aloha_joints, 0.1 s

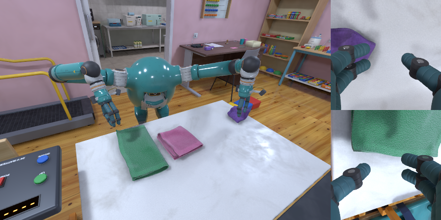R joints 139 100 -73 115 103 -74 20, 567 -257 854, 45 26 -85, 74 42 53, 40, tips 0 -29 145, 12 28 146, -12 28 146. L joints 143 87 -79 87 -80 104 -19, 590 361 848, 11 5 -99, 64 -77 3, 40, tips 0 29 145, 12 -28 147, -12 -28 146. Torso joints 176. Base. Camera 1136 -174 1279, -81 21 -55, 23 97 3
[2.500, 1.523, -1.385, 1.512, -1.396, 1.818, -0.323, 0.32, 0.000, 0.029, 0.145, 0.012, -0.028, 0.147, -0.012, -0.028, 0.146, 2.425, 1.750, -1.274, 2.014, 1.791, -1.291, 0.345, 0.31, 0.000, -0.029, 0.145, 0.012, 0.028, 0.146, -0.012, 0.028, 0.146, 0.176, 0.000, 0.000, 0.000]

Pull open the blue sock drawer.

[2.499, 1.522, -1.385, 1.511, -1.396, 1.817, -0.324, 0.32, 0.000, 0.030, 0.145, 0.012, -0.028, 0.147, -0.012, -0.029, 0.147, 2.425, 1.748, -1.275, 2.012, 1.790, -1.291, 0.345, 0.32, 0.000, -0.029, 0.145, 0.012, 0.028, 0.147, -0.012, 0.028, 0.147, 0.176, -0.028, 0.034, -0.043]
